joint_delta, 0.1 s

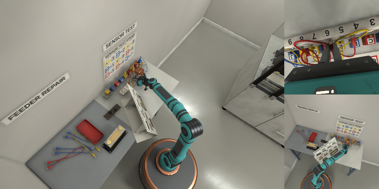R joints 27 5 109 75 28 -89, 811 -269 53, 88 6 -48, -7 100 0, 13. Camera 302 538 1339, 22 -48 -85, -77 -62 15

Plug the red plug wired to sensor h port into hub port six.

R499504505508497490487
